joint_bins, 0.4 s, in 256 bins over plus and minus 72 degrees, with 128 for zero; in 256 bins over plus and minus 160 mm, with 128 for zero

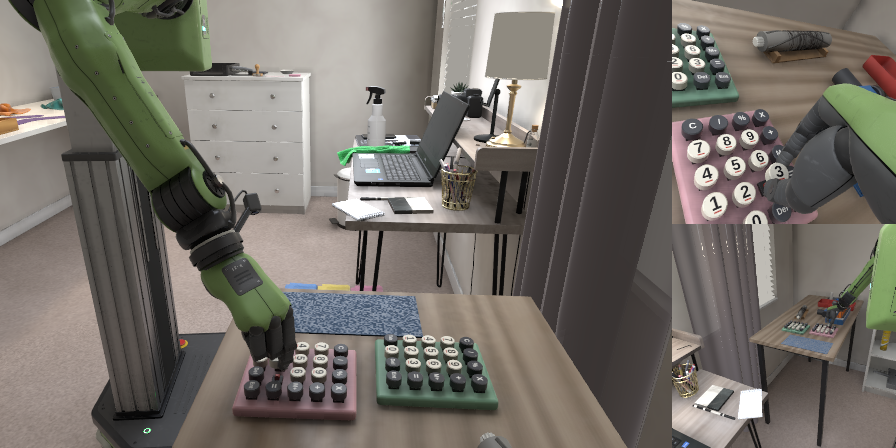R joints -57 84 80 -14 133, 297 -645 60, 12 9 -99, 60 -80 0, 6, tips 17 32 124, 15 62 125, 6 45 62, -10 43 56. Torso joints 745. Base. Camera 336 -1141 434, 7 93 -37, 100 -7 1

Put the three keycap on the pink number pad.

131 125 125 135 118 0 128 128 128 128 128 128 128 128 128 128 128 128 128 128 128 128
